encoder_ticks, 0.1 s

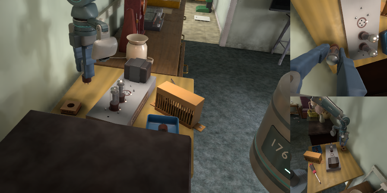R joints 41 57 69 0 54 -61, 549 -458 137, 0 0 -100, -33 94 0, 27. Torso joints 265. Base. Camera 672 227 519, -36 -75 -56, -92 39 7
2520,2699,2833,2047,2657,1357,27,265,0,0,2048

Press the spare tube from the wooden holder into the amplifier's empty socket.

2530,2660,2879,2048,2657,1638,0,265,0,0,2048
